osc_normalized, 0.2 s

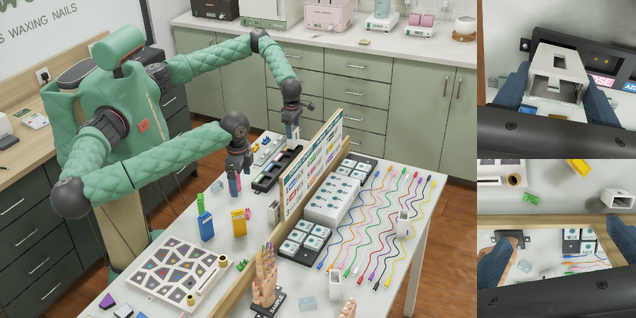R 705 -380 300, 0 0 -100, 0 100 0, 110. L 716 222 117, 1 0 -100, -21 -98 -1, 57. Base. Camera 1189 -1517 1246, -32 76 -57, 94 33 -9

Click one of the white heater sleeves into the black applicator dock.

[0.002, 0.000, -0.001, 0.000, 0.000, 0.000, -1.00, -0.005, 0.001, -0.023, 0.000, 0.000, 0.000, 0.14, 0.000, 0.000, 0.000]
